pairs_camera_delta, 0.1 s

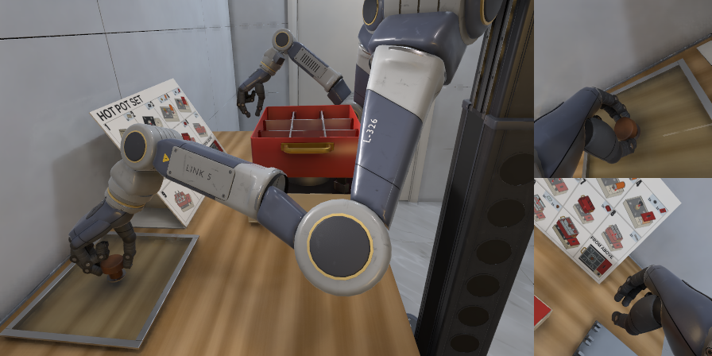R -47 -215 1046, 5 90 43, -100 7 -3, 14, tips 15 32 125, 24 61 126, 6 61 125, -10 40 66, -22 39 60. L -269 149 554, 5 90 43, 99 -10 9, 30, tips 16 -24 124, 23 -69 125, 6 -68 125, -10 -40 62, -21 -39 56. Base. Camera 399, -5 -90 -43

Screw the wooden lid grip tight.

R: position x=+0 y=+0 z=-1 grip=+1 thumb thumb_x=+0 thumb_y=-1 thumb_z=+0 index index_x=+0 index_y=+1 index_z=+0 little little_x=+0 little_y=+0 little_z=+0 | L: position x=+0 y=-1 z=-1 rotation rx=+0.5 ry=+9.0 rz=+4.3 grip=-15 thumb thumb_x=+2 thumb_y=-28 thumb_z=-9 index index_x=-2 index_y=+14 index_z=-4 middle middle_x=+0 middle_y=+15 middle_z=-5 ring ring_x=+0 ring_y=+0 ring_z=-3 little little_x=+0 little_y=+0 little_z=-2 | base forward=+0 left=+0 turn_left=+0.0
